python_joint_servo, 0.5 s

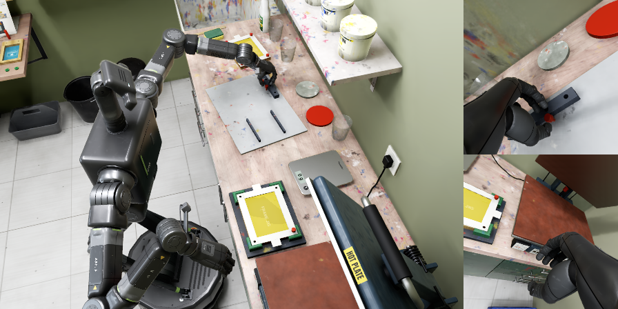R joints 12 69 15 137 69 -95 39, 340 -341 203, 0 0 -100, 100 0 0, 38, tips 15 20 124, 21 74 125, 4 74 126, -12 74 122, -28 76 109. L joints 77 85 -91 82 69 -44 37, 447 622 57, 0 0 -100, -88 -48 0, 24, tips 15 -27 124, 24 -66 125, 6 -67 125, -10 -41 66, -21 -39 60. Torso joints 364. Base. Camera 494 -835 1383, -10 61 -79, 99 10 -5
right.servo_j([0.204, 1.212, 0.262, 2.393, 1.199, -1.667, 0.676])
right.gripper.move(0.038)
right.move_thumb(0.015, 0.020, 0.124)
right.move_index(0.021, 0.074, 0.125)
right.move_middle(0.004, 0.074, 0.126)
right.move_ring(-0.012, 0.074, 0.122)
right.move_little(-0.028, 0.076, 0.109)
left.servo_j([1.352, 1.490, -1.589, 1.437, 1.203, -0.772, 0.640])
left.gripper.move(0.024)
left.move_thumb(0.015, -0.027, 0.124)
left.move_index(0.024, -0.066, 0.125)
left.move_middle(0.006, -0.067, 0.125)
left.move_ring(-0.010, -0.041, 0.066)
left.move_little(-0.021, -0.039, 0.060)
torso.move(0.364)
base.move(0.000, 0.000, 0.000)

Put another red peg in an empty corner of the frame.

right.servo_j([0.205, 1.213, 0.261, 2.393, 1.199, -1.666, 0.676])
right.move_index(0.021, 0.073, 0.125)
right.move_middle(0.004, 0.073, 0.125)
right.move_ring(-0.012, 0.075, 0.122)
left.servo_j([1.323, 1.478, -1.602, 1.424, 1.191, -0.733, 0.662])
left.move_ring(-0.010, -0.041, 0.065)
